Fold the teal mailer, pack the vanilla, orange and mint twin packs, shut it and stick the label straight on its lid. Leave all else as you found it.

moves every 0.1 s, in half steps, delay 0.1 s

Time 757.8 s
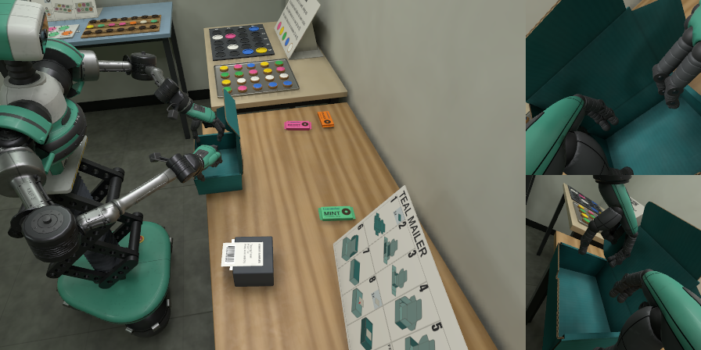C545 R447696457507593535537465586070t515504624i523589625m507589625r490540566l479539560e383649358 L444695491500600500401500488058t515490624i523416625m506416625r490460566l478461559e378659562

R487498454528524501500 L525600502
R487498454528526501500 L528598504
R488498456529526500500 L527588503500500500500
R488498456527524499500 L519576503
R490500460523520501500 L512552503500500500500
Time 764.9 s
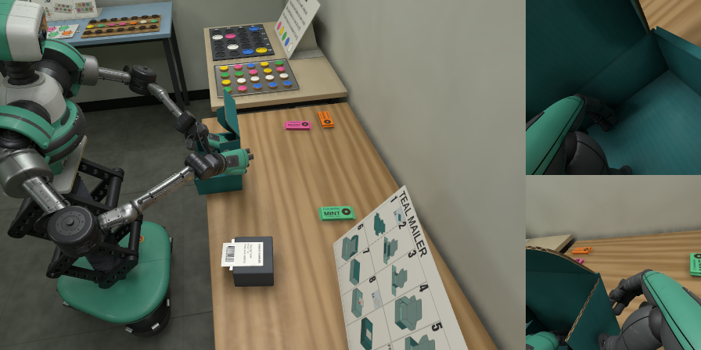C545 R471688463490564576599500513029t513523625i524567626m506566625r490540566l478539560e389659366 L452724491500600499401500488056t514488624i523416625m506418624r490460564l478461558e376671557

R506500520t503515495i499493497m499493496r500500498l501500499
R506502516t504526489i498484495m499487493r500500497l501500497
R507502514t504522492i499488496m499488495
R506500513t503518494i499489497m500488496r500500497l500500497
R506498513i499491498m500490497r500500497
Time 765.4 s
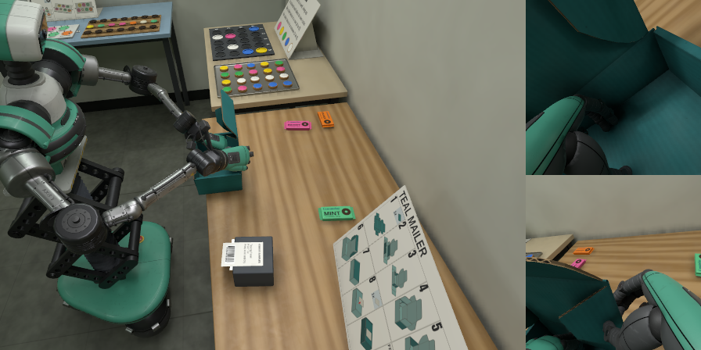C545 R472688467490564576599500513005t515539620i523559623m506559622r491540564l479540557e391659369 L452724491500600499401500488056t514488624i523416625m506418624r490460564l478461558e376671557

R504498512t502514495i499491498m500490497l500500498
R504500512t502517493i499491497m500490497r500500497l500501498
R505500515t503519492i499490497m499489496l500501498
Rr499501498l500501498
R502500516t502516494i499493498m499493498r499501498l500501498
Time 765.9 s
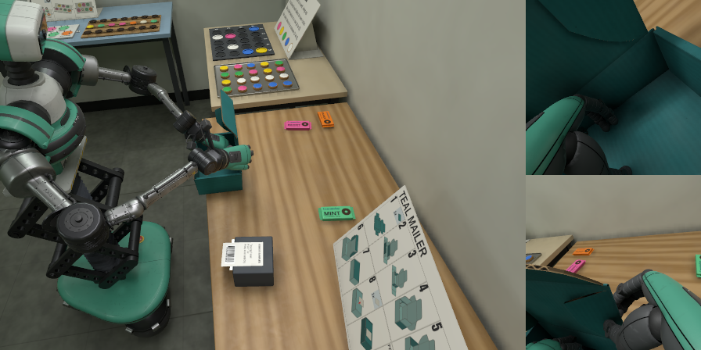C545 R473688467490564576599500513000t514539621i523554623m506554623r491540559l479540554e392659370 L452724491500600499401500487056t514488624i523416625m505418624r490460564l478461558e376671557

Rt501511497i499496499m501495499l500501498
Rt501506498i499498499m501497499r500501498
Rt501502500i500499500m501498500
Rt501499500i500500501m500499500r500501499
Rt501497501i500501500m500500501r500502500
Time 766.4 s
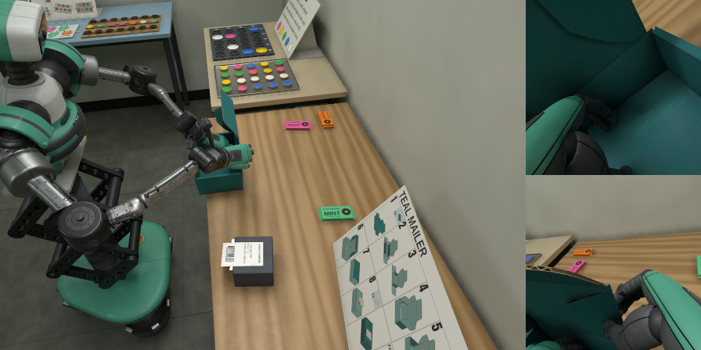C545 R473687468491564576599500513001t513539622i523555624m506555624r490541557l478542552e392659370 L453724491500600499401500487056t514488624i522416625m505418624r490460564l478461558e376671557

Rt501497501i500501500r500501501l500500501
R502504504t502497501i500501500m500501500r500500502l501499502
Rt501500500l500499501
Rt500502500i500499500m500499500r500500499l500500499
R502502501t500502499i500499500m500499500
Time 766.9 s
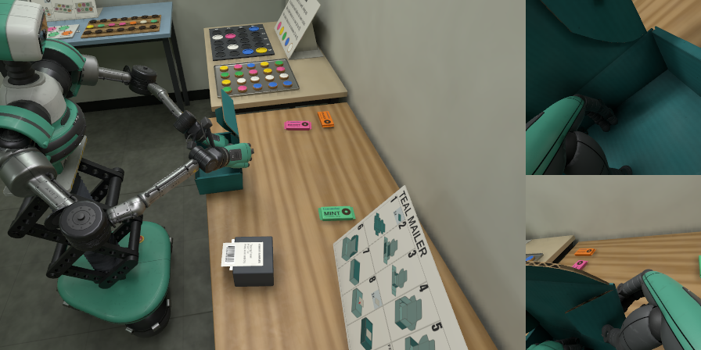C545 R473688469490564576599500513010t513533624i523557625m506557625r490542558l478541553e392660371 L452724491500600499401500487056t515488624i523416625m506418624r490460564l478461558e376671557

R501502498t500501500i500501500m500501500
Rt500499499m500502499
R502502497t500498499i500502499m500502499
R502502494t501493500i500508500m500509500r500499502l500500501
R503502492t502486501i500515500m500516500r500500504l501499504
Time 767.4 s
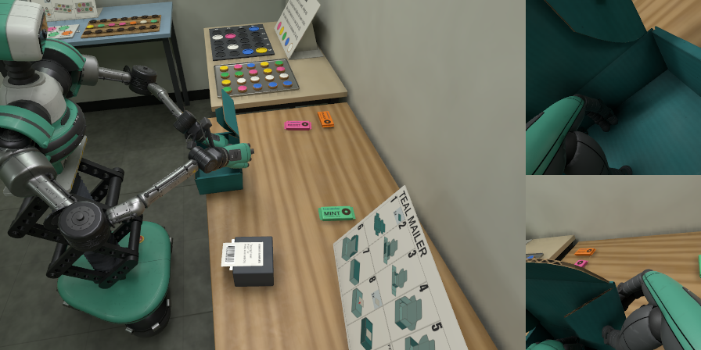C545 R473687469490564576599500513013t512532623i523559625m506560625r490542557l478541551e392660370 L452724491500600499401500487056t515488624i523416625m506418624r490460564l478461558e376671557

R501502491t503478501i500520500m500519500r500499503l500499503
R501502491t504474500i500518500m500517500r500497504l501498504
R502502489t504473498i500515500m500515500r500498504l501498503
R504502486t502481497m500509500r500499503l501499503
R504502483t499499500r500500502
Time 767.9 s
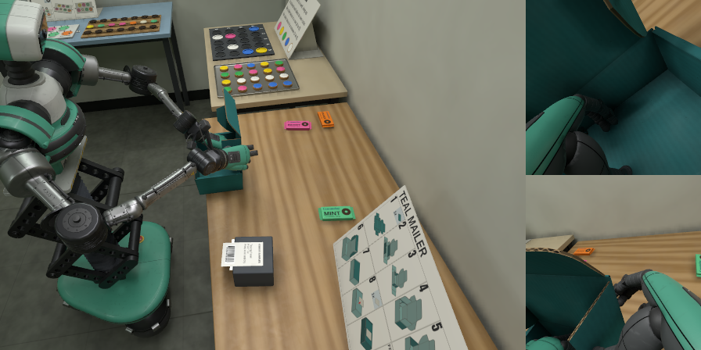C545 R472688467490564576599500513069t516501624i524585625m506585625r490539563l479539557e391659369 L452724491500600499401500487056t515488624i523416625m506418624r490460564l478461558e376671557

R503502481t499508502r500500502l500500502
R505502477t499509502
R508502474r500501501
R510502466t499503500r500501501
R519502441t500502500
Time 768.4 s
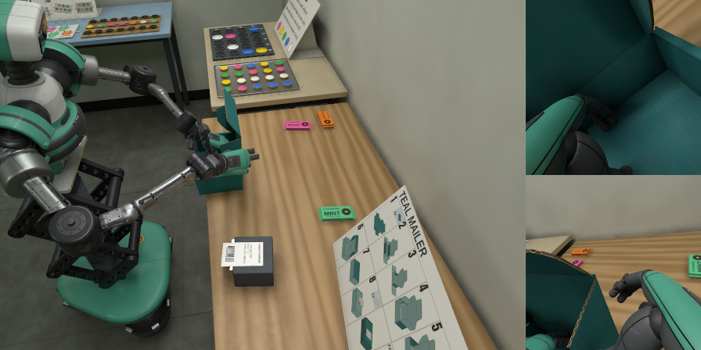C545 R473687461490564576599500513072t515502624i524589625m506589625r490539565l479539559e389659366 L452724491500600499401500487056t515488624i523416625m506418624r490460564l478461558e376671557

R523502422496498499500
R508504426488494497500t500501500e480482475
R488506442479492491500
R472506455472490489500
R464508460467488488500
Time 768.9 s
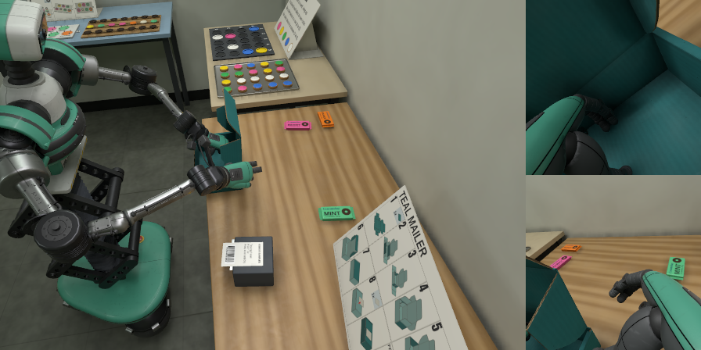C545 R474688445490570570599498516070t515504624i524589625m506589625r490540566l479539559e384656360 L452724491500600499401500487056t515488624i523416625m506418624r490460564l478461558e376670557

R463506461467486488500
R467506466472488489500
R483506479483492493500
hold
hold
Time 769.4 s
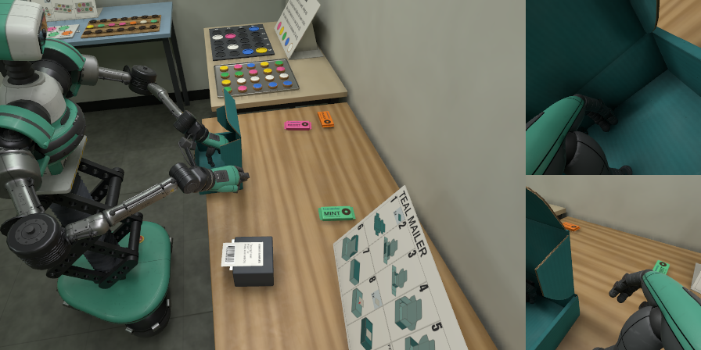C545 R465690435493586550596493526070t515504624i524589625m506589625r490540566l479539559e377651354 L452724491500600499401500487056t515488624i523416625m506418624r490460564l478461558e376670557

hold
hold
L498512489503498499500
L500500481503498495500e509496489
L513492480502498489500
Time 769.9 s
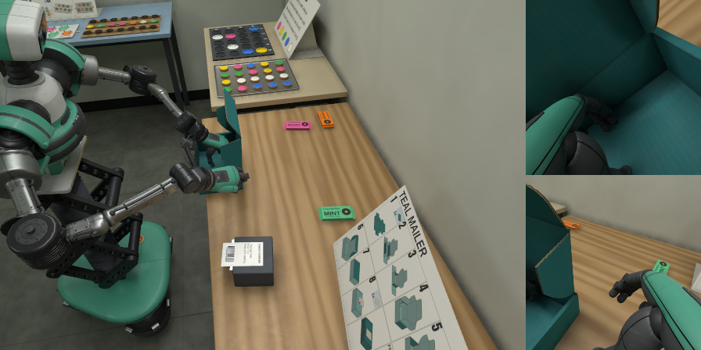C545 R465690435492586550596493527070t515504624i524589625m506589625r490540566l479539559e378651354 L452724491500600500401500487055t513488623i523416625m506418625r490460564l478461558e376671556

R500500500 L525488490502498487500t504502501i501500500r500500502l500500501
L534490499502500489500t502502501
L540494505502500494500t500501500
L545498508m501499501l501500501
L546500506
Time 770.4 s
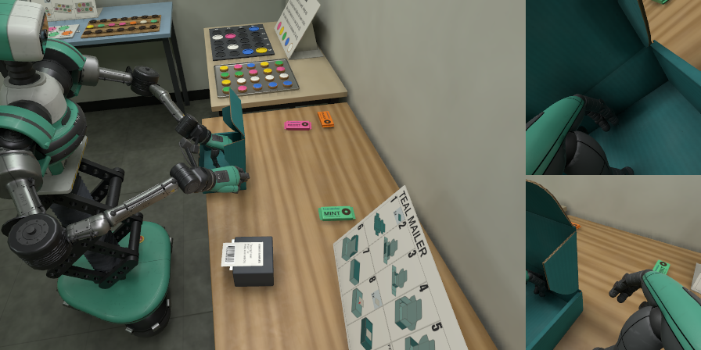C545 R466690435492586550596493527070t515504624i524589625m506589625r490540566l479539559e377651354 L459722489508600501401508486057t515490624i524417625m506417625r490460566l478461559e379669553

L546500506
L542500506
L526500505
hold
hold
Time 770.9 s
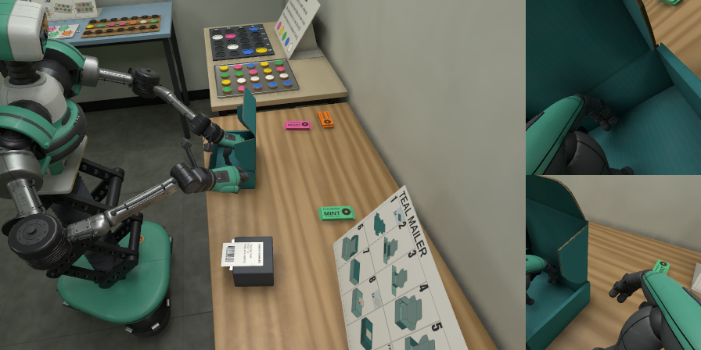C545 R466690435492586550596493527070t515504624i524589625m506589625r490540566l479539559e378651354 L470722490508600501401508486057t515490624i524417625m507417626r490460566l479461560e382668548

hold
L500500500
hold
R492500502492500497500 L488492500499500502500
R476500504477500495500 L466476497499500509500e498488518
R465500503466502490500 L456454495498500511500e498480525
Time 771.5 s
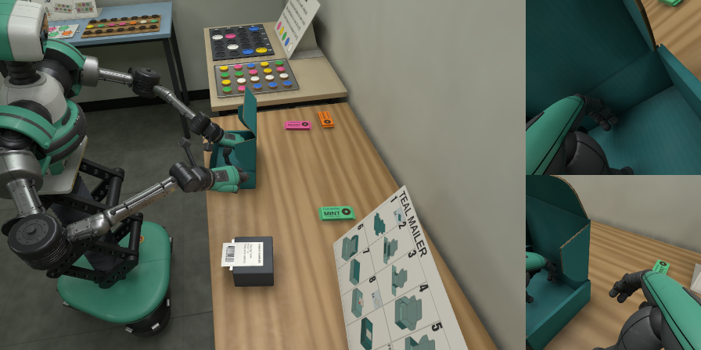C545 R465691435493588547596493527070t515504624i524589625m506589625r490540566l479539559e377651354 L468721490507600501401508486058t515490624i524417625m507417626r490460567l479461560e381668548

R460498503462502489500 L463430495499500504500e501474524
R452498497462502489500 L471416497499500497500e501474524
R442492490463500490500 L472412499500500493500e500474526
R424490481465500491500 L458424501502502494500e492478531
R409484474467498495500 L435442505502504494500e484486540
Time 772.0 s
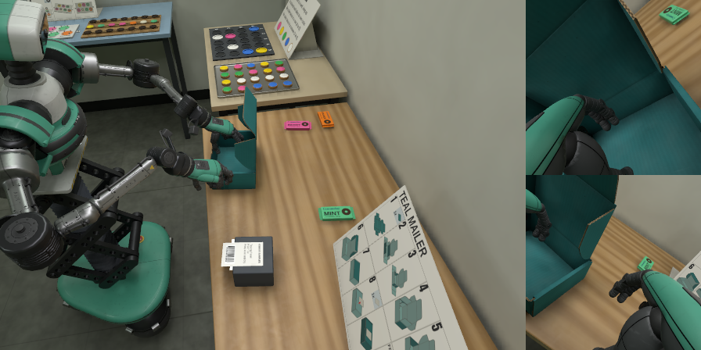C545 R453690433502599516596493528070t515504624i524589625m506589625r490540566l479539559e375647352 L459703489508600501401508486058t515490624i524417625m507417626r490460567l479461560e381662555

R423482476474498495500 L420456512
R458490487 L415470523501504498500
R488498497 L424478539
L437484557501504503500
L449488574499506504500
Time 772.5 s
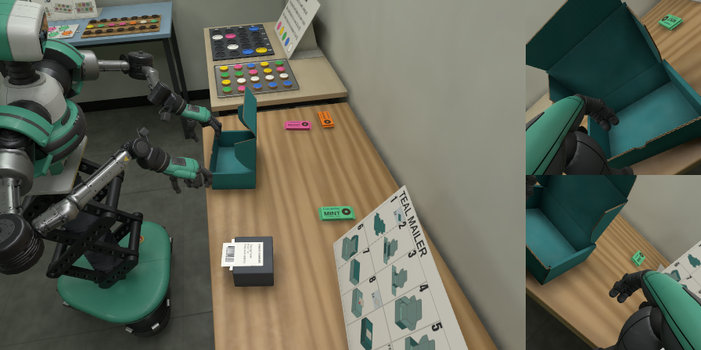C545 R440688429506600502595494529070t515504624i524589625m506589625r490540566l479539559e368643348 L440694495511599501401511489058t515490624i524417625m507417626r490460567l479461560e374661567

R500500500499500502500 L459490588499506504500e427476574
R499498502 L464490596499506504500e420468572
L465490597499504504500
R500500500 L465490597499504504500
L465490597501506506500
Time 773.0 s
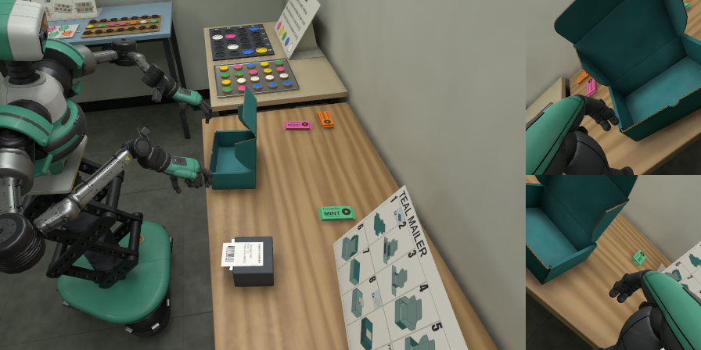C545 R440688429505600502595495529070t515504624i524589625m506589625r490540566l479539559e369643348 L430691518508600500401508494058t515490624i524417625m507417626r490460567l479461560e355655585

L465490597
L464490596501504503500
L472492575501504503500
L486494539
hold
